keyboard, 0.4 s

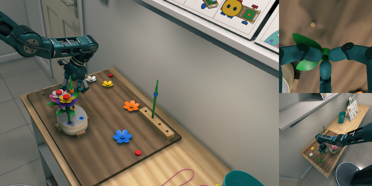R -234 751 982, 2 99 11, 90 -7 44, 12, tips 0 -15 136, 12 7 137, -12 7 136. Base. Camera 1634, 4 61 80, 100 -7 0

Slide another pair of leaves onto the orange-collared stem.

> d14 r10 s2 e33 j5 x12
